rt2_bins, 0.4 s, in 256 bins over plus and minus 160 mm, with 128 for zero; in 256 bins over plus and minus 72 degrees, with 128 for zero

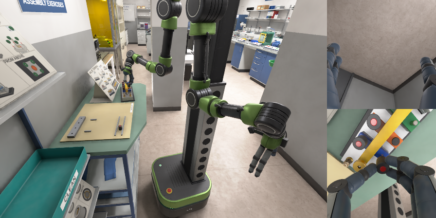R 345 -481 127, 0 0 -100, -74 -67 0, 12, tips 0 -15 145, 12 14 146, -12 14 147. L -59 576 169, -4 6 -100, -95 -33 2, 126, tips 0 75 145, 12 -74 147, -12 -74 147. Base. Camera 447 871 649, -26 -82 -51, -96 29 2

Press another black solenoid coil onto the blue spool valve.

0 129 128 123 126 129 128 255 128 128 128 128 128 128 128 128 128 128 128 128 128 128 128 0 128 128 128 128 128 128 128 128 128 128 128 128
